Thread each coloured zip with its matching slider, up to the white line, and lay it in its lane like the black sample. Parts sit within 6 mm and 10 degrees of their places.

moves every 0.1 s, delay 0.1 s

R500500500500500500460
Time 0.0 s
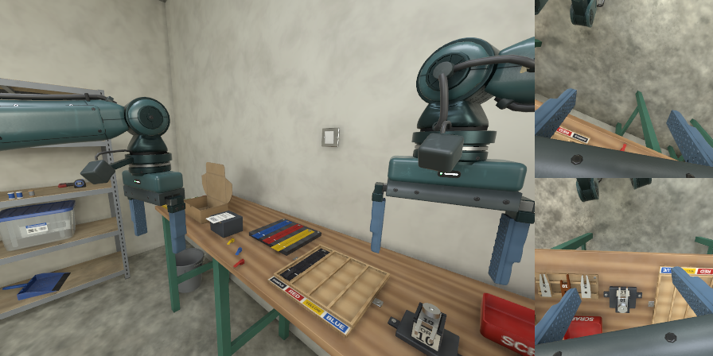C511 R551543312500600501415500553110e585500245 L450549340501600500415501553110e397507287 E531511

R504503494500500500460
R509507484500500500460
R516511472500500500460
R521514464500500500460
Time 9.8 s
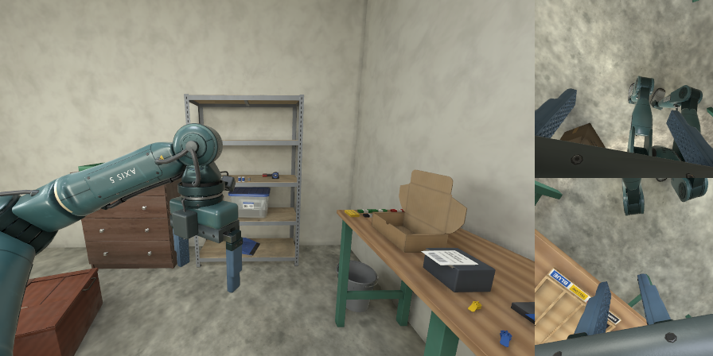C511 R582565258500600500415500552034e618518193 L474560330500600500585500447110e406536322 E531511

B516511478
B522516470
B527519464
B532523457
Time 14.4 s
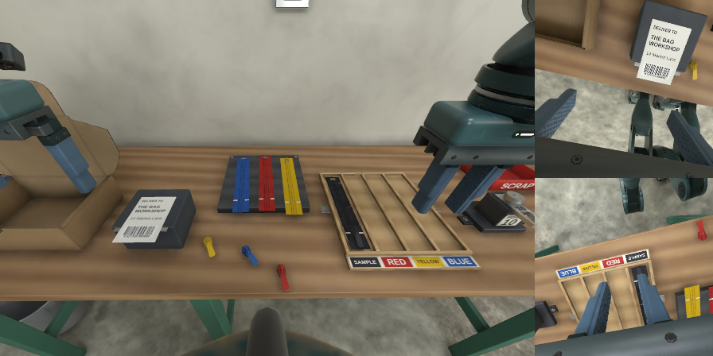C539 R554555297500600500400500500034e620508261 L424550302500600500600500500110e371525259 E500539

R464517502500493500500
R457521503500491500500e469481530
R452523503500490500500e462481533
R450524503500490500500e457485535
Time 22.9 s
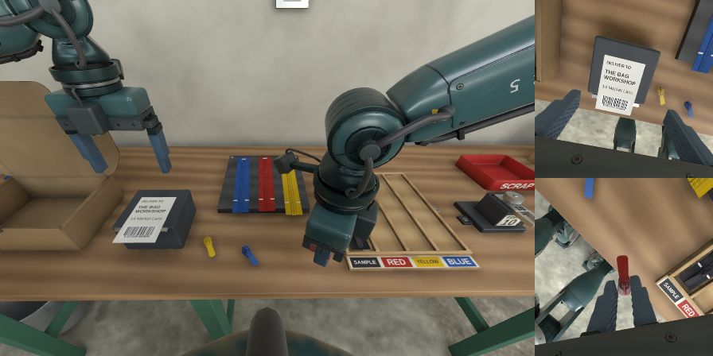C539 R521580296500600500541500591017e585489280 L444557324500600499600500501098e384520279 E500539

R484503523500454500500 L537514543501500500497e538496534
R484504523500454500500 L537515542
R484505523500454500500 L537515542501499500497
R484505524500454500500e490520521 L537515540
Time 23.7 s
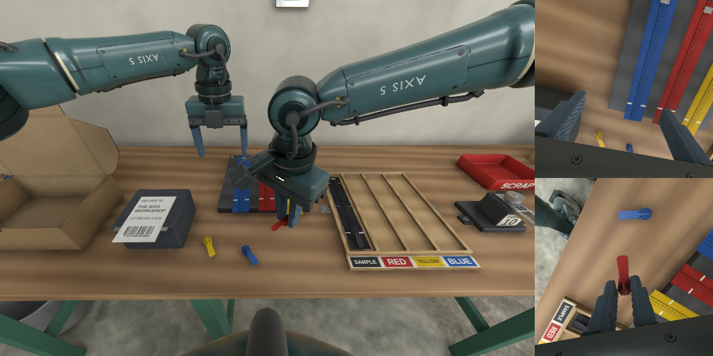C539 R508583316500600499422501563017e578504297 L476570356500600500600500503086e419521304 E500539

R484504523500454501500 L545521510501500500497
R485504522500455500500 L542520505
R488507519500463500500 L534516501500500500497
R491511514500473500500e489511507 L524512500
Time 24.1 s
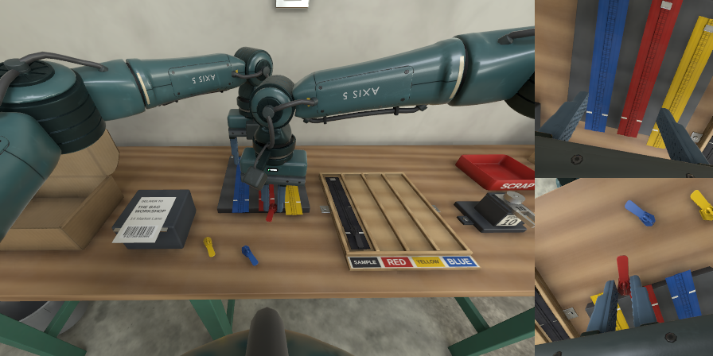C539 R502585325500600500400500503017e573513303 L494579359499600500600501503080e436526310 E500539

R494516509500484500500 L512507500500500499497
R497520506501491500500 L504502500
R499522504 L500499500501500500497
R500521503
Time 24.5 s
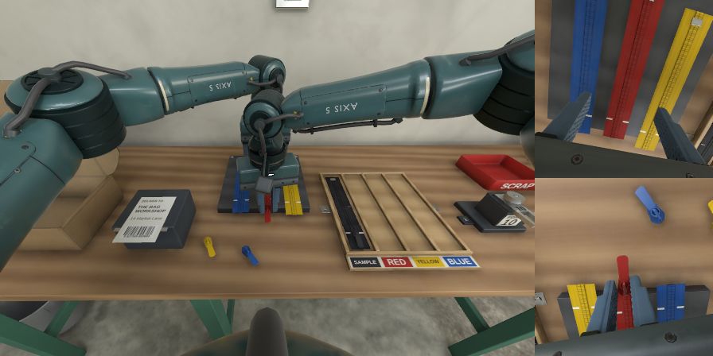C539 R500592329500600500402500482017e569518306 L499581360500600500600500503074e442528310 E500539

R500513501 L500500500500500500497
hold
R500500500 L500500499500500500497
hold
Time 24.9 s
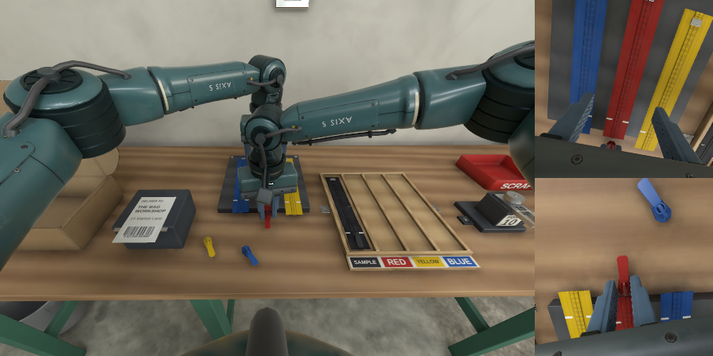C539 R500597329500600500402500482017e568521307 L499581360500600500600500503068e442528310 E500539

L500500500500500500497
hold
L500500500500500500497
hold
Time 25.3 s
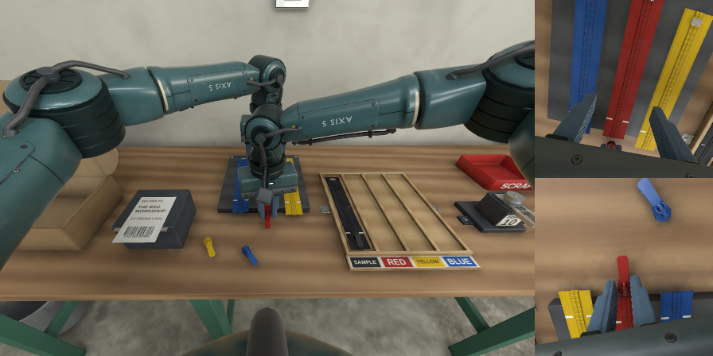C539 R500597329500600500402500482017e568521307 L499581359500600500600500503065e442528310 E500539

L500500500500500500497
hold
L500500500500500500497
hold
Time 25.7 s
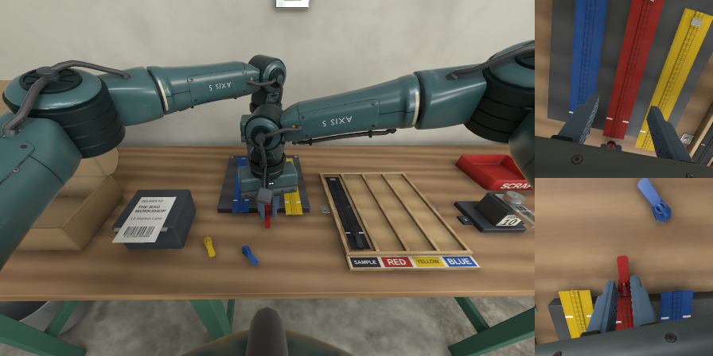C539 R500597329500600500402500482017e568521307 L498581359500600500600500503056e442528310 E500539

R500501500500500500493 L500504504500500500493
R500502500 L501511513
R500503500 L501519521
R500503500 L500524526
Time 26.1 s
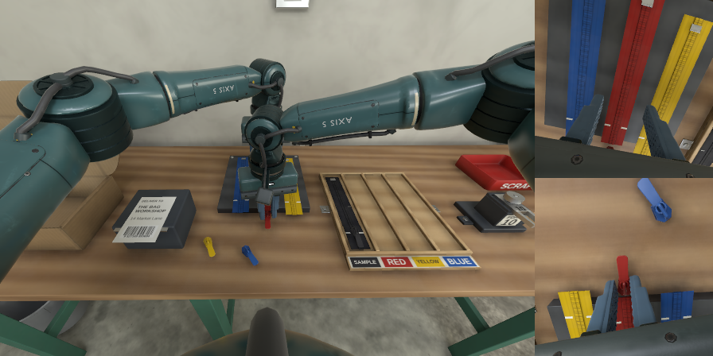C539 R500597329500600500402500482017e568521307 L499584363500600500600500503049e444529311 E500539

R500502500 L500523522
L501519515
L501515508500500500497
L500514503
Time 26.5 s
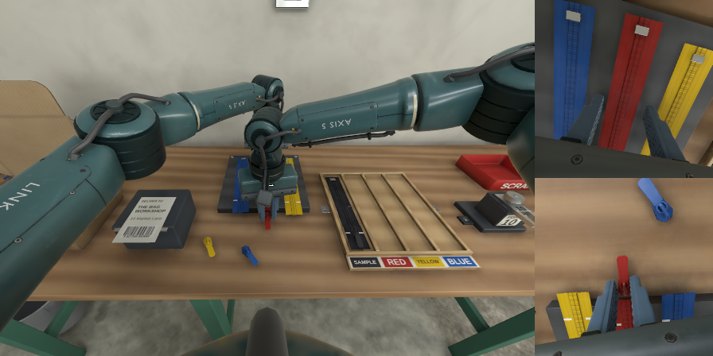C539 R500598329500600500402500482016e568521307 L499593371500600500600500503049e453537311 E500539

L500512501
hold
hold
hold
L500502500500500500493
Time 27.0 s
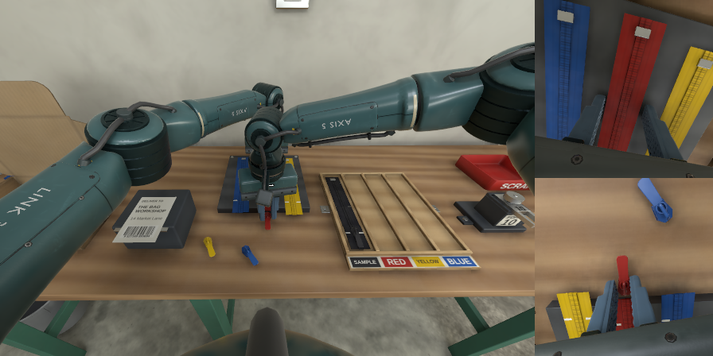C539 R500598329500600500402500482016e568521308 L499596371500600500600500503046e455539311 E500539

hold
L498502500500500501493
hold
hold
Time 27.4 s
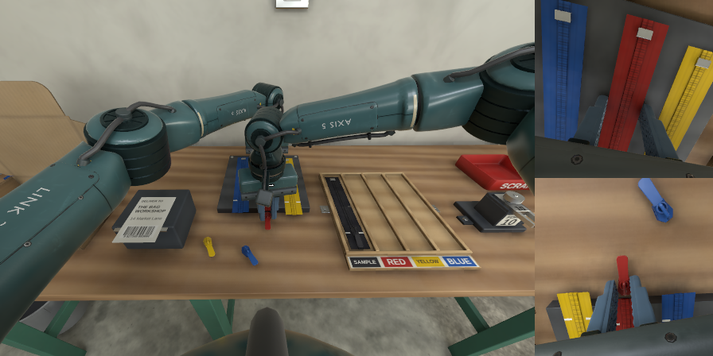C539 R500598329500600500402500482016e568521308 L499596371501600500600499502040e454539311 E500539

hold
L498501499
L499501498
L500502497500501501500
hold
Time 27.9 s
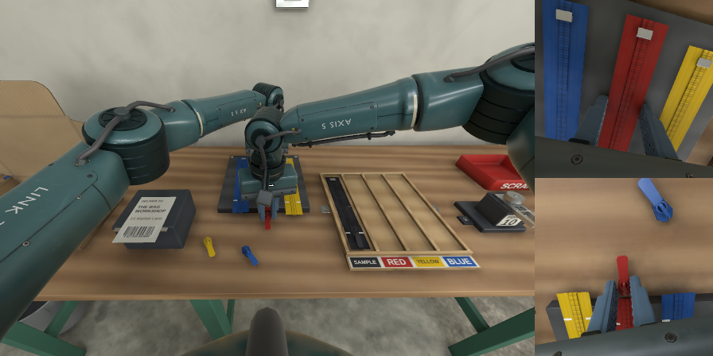C539 R500598329500600500402500482016e568521307 L499596371500600500600500503039e454539311 E500539

hold
hold
L499502496
L499502495
L499502493
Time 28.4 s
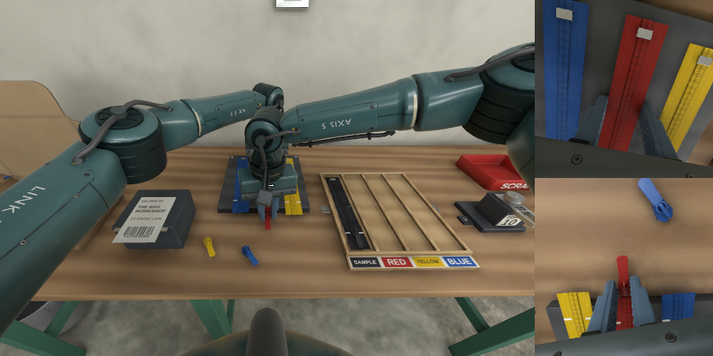C539 R500598329500600500402500482016e568521308 L499596370500600501600500502039e453539311 E500539

L500502493
L500502492
L500502492
hold
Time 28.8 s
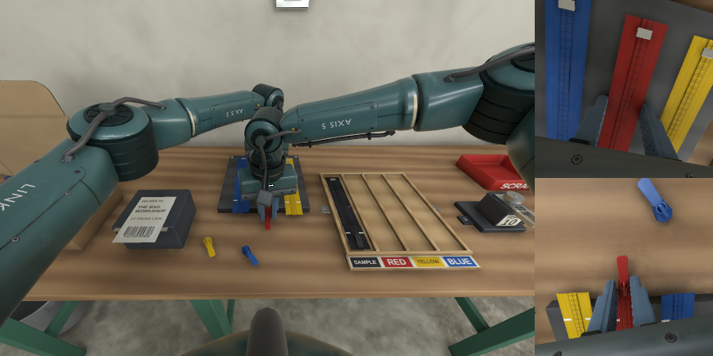C539 R500598329500600500402500482016e568521308 L499596368500600501600500502039e450538311 E500539

hold
hold
R500499500 L501502494499501500500
R500498500 L501502491
R500498500500500500500 L501502487
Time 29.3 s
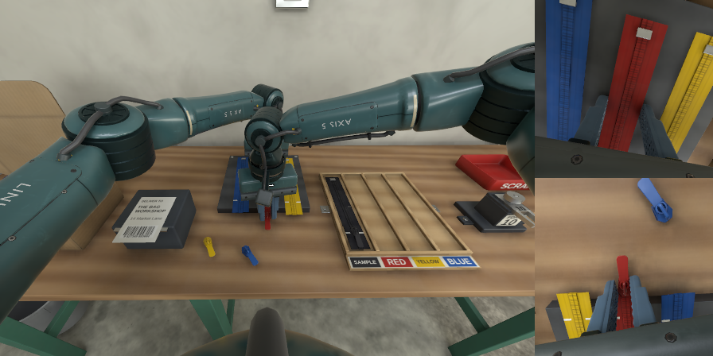C539 R500598329500600500402500482016e568521307 L499596368500600501600500503039e448537312 E500539

L501501485
R500499501 L501501482
L501501481
L501501480
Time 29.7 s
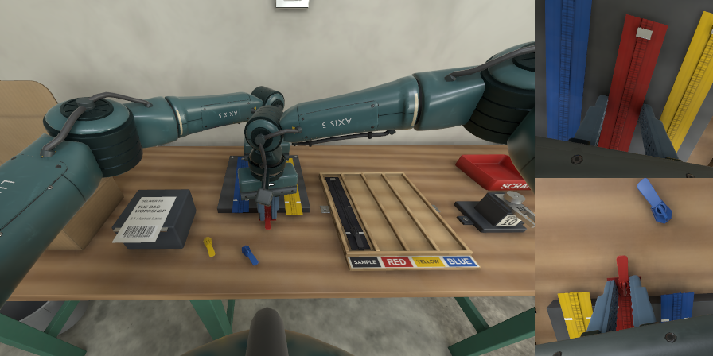C539 R500597329500600500402500482016e568521307 L499596363500600501600500502039e444536312 E500539

L501501481
L501501487
hold
hold
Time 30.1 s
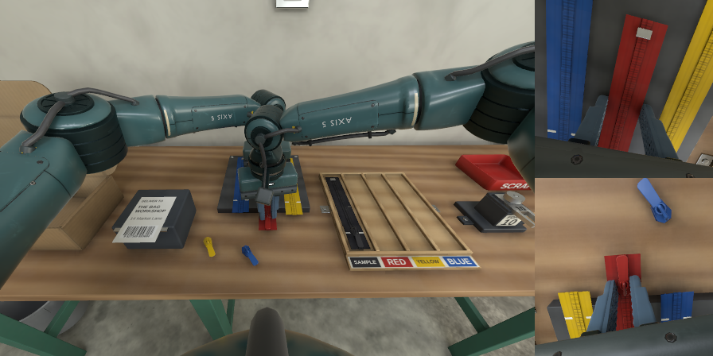C539 R500597329500600500402500482016e568521307 L499596357500600501600500502039e440534312 E500539

hold
R500500500500500500505 L501501498499501500510
L501501498499501500508
hold
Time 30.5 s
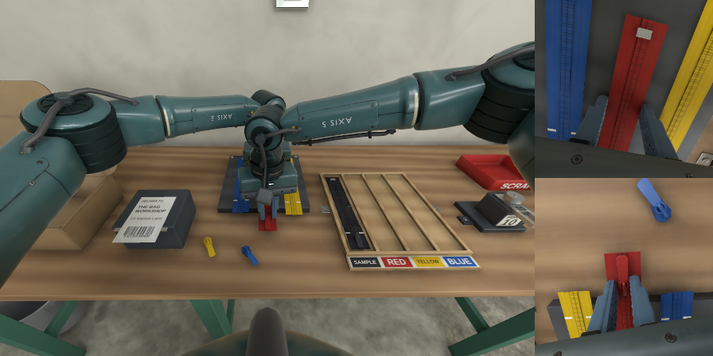C539 R500597329500600500402500482017e568521307 L499596356500600500600500502043e440534312 E500539

L501501499500500500500
R500493500 L501495499
R500481500 L501483501
R500465500 L500467503
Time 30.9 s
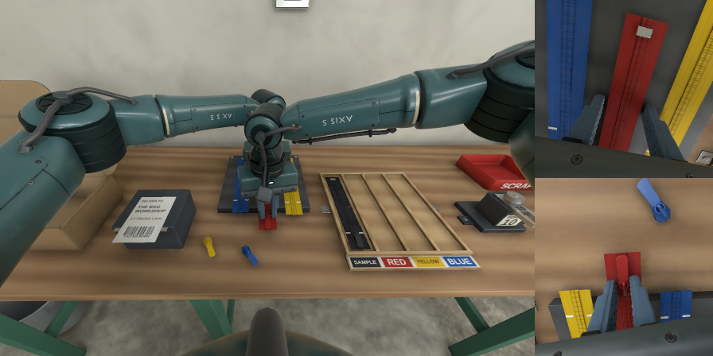C539 R500595329500600500402500482017e568521307 L499595356500600500600500502047e439534311 E500539

R500453499e502478491 L497456504
R500446499e501475489 L491454503
R500443499e500475488 L481458501
R500443499e499478489 L469466498
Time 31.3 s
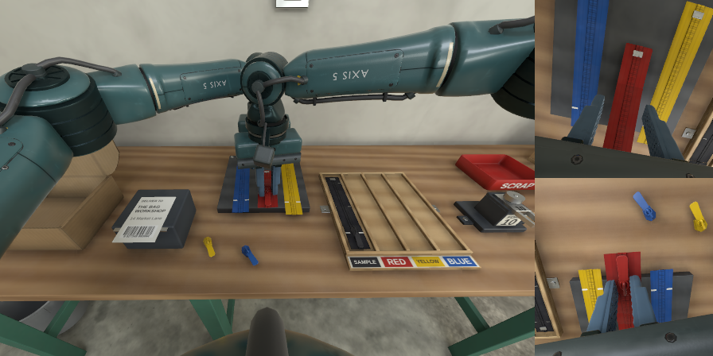C539 R500575329500600500402500482017e569513304 L497578357500600500600500502047e439527310 E500539

R501444500e498479489 L458474496
R506451501e500482489 L452480493
R514459504e506486490 L449482491
R525470508e515493491 L451484486499500501505
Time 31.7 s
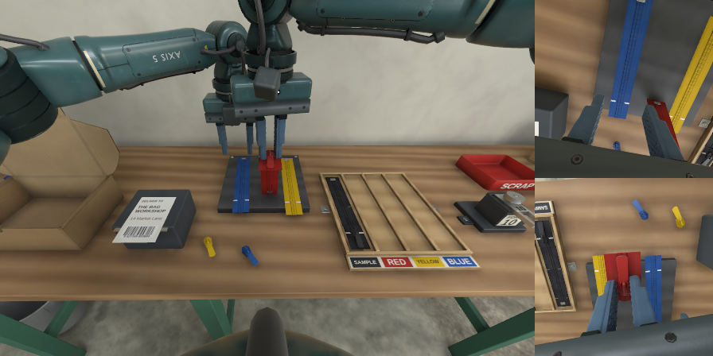C539 R501553330500600500402500482017e569504299 L479567355501600500600499501047e426521307 E500539

R536481512e524498492 L454485482
R545492515e530503493 L457488475
R551498517e534507493 L460489469500500500500
R554502518e535509491 L463492463
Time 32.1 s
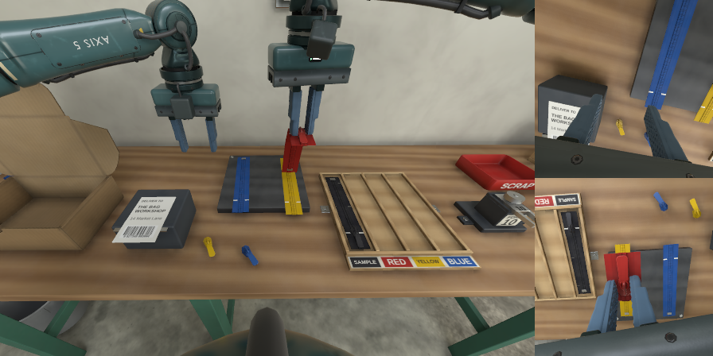C539 R517546335500600500402500482017e578502296 L461561346500600500600500501052e407518299 E500539

R555503519500501500500e533510491 L464493459
R554502518e530510490 L466494457
R555503518e527511490 L466495456499501500500
R553503518e523510491 L466495456
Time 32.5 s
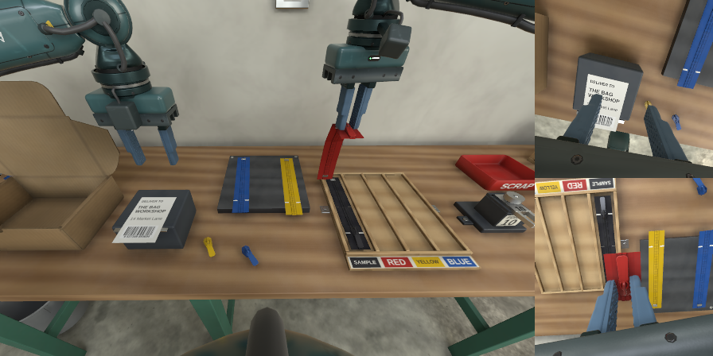C539 R540548342500600500401500483017e592507292 L446559329500600501600500501052e390519286 E500539

R549502517500501500500e519509492 L466494457
R542501514e514507494 L467494458
R532501511e510505494 L469495460
R520500507 L474496465
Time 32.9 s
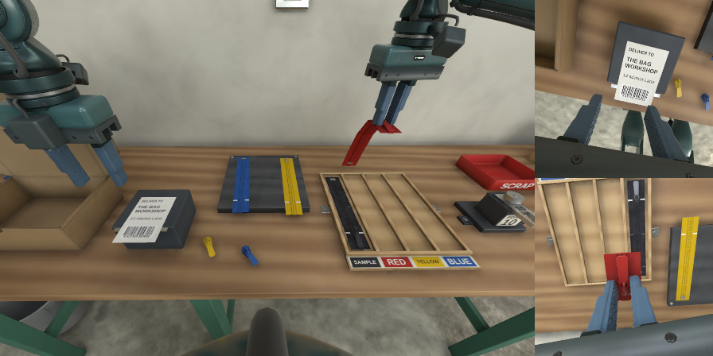C539 R560548349500600500401500484017e600511289 L432557312500600501600500500052e376523270 E500539

R508500503 L480497475
L488498484
L495499493
hold
